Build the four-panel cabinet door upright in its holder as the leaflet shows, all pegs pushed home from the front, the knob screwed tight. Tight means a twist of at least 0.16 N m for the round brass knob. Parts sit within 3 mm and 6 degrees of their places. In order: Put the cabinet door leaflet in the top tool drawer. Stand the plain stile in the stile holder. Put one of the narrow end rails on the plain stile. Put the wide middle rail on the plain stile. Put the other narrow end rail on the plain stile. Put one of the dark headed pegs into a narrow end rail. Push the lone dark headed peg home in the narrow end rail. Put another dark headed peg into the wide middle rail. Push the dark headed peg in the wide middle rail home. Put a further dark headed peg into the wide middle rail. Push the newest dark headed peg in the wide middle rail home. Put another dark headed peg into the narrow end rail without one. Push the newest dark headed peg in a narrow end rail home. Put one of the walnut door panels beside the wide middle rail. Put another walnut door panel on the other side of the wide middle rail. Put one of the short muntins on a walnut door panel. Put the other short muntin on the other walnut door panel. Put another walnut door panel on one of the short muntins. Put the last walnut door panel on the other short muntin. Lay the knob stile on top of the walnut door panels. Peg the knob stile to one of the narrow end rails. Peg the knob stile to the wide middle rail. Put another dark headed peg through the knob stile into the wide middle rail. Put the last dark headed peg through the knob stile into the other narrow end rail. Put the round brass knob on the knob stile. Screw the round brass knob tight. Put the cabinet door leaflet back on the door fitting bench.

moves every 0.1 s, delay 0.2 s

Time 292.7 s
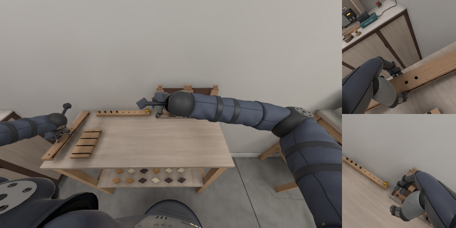C548 R483593342469594517481477595034t515522624i524572625m506571625r490540566l479539559e583565300 L350643345496598520600505497035t515479624i524428626m507428624r491460560l479461554e365555268 E512547

R501500500 L562484497511516520500
L562484498511516520500r500499499l500499499
L563485498512517520500i499516495m500510497
L563485497512518520500e511527527
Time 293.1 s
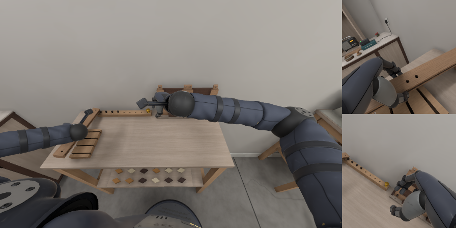C548 R483593342469594517481477595034t515522624i524572625m506571625r490540566l479539559e583565300 L373635344476589538592534479035t519479624i523428626m506431624r490460558l479460552e364555268 E512547

L563485497511518520500t497472492m500509498r500499499l500499499e515531529
L560485498511516520500e517535527
L545491497508512515500e514536512
L530494498506509510500t504472492i499514497m500513496r500499499e507534493
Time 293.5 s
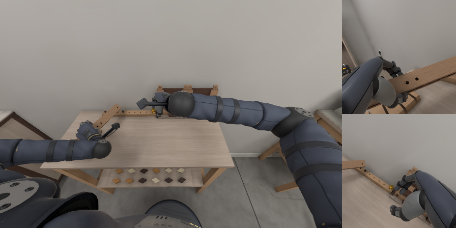C548 R483593342469594517481477595034t515522624i524572625m506571625r490540566l479539559e583565300 L399627343464572560570563466035t513479624i524429625m506429625r490458557l478459551e369567279 E512547

L521495498505506508500e505530489
L520495498504506508500e506525491
L521494499504506508500t506472492e507521495
L531492499506509510500e511524498
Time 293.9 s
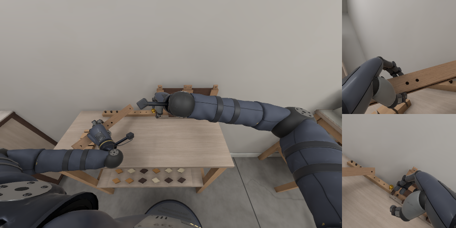C548 R483593342469594517481477595034t515522624i524572625m506571625r490540566l479539559e583565300 L413624342462560570555576465035t512479624i524429626m507428625r490458556l478459551e374582280 E512547

L546488498509513515500e517533496
L557486498511516519500e521540491
L560485497512517521500e521539486
L559484497513517521500e520533486
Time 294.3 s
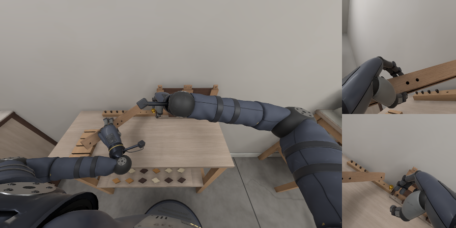C548 R483593342469594517481477595034t515522624i524572625m506571625r490540566l479539559e583565300 L432618342465542584529590467035t514479624i524429626m507429625r490457556l478459551e381598276 E512547

L558484497513518520500t506472492i498515496
L555486498511517519500
L550487499510515518500
L541489499508513514500
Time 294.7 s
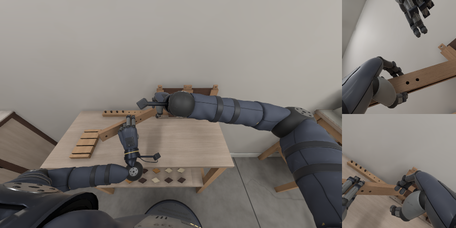C548 R483593342469594517481477595034t515522624i524572625m506571625r490540566l479539559e583565300 L455611341476519595497598480035t515479624i524429626m507429625r490458556l478459551e387608274 E512547

L530492500506510510500
L518495500504507506500
L507497500502503503500
hold
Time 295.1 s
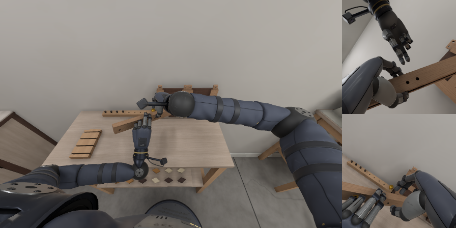C548 R483593342469594517481477595034t515522624i524572625m506571625r490540566l479539559e583565300 L471607341489505599476597492035t516479624i524429626m507429625r490457556l478459551e392610278 E512547

L500500500
hold
R500501501501497500500
R498504503502491500500
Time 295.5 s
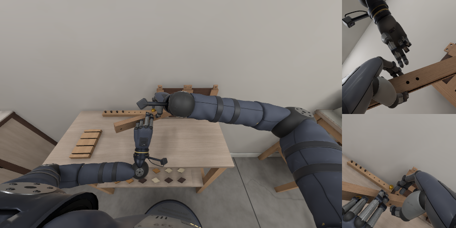C548 R483593342469594517481477595034t515522624i524572625m506571625r490540566l479539559e583565300 L472606341490504599475596494035t516479624i524429626m507429625r490457556l478459551e392610278 E512547

R497508506502486499500
R497510508502483499500
R496511507502484500500
R495512506502486501500
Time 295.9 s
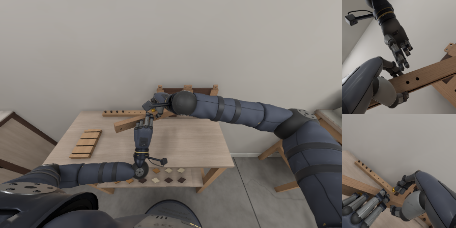C548 R482596343468594514466475591034t515522624i524572625m506571625r490540566l479539559e585566299 L472606341491504599475596494035t516479624i524429626m507429625r490458556l478459551e392610278 E512547

R494515505502490500500e501504499
R493519503e497507500
R494515501
R497507500
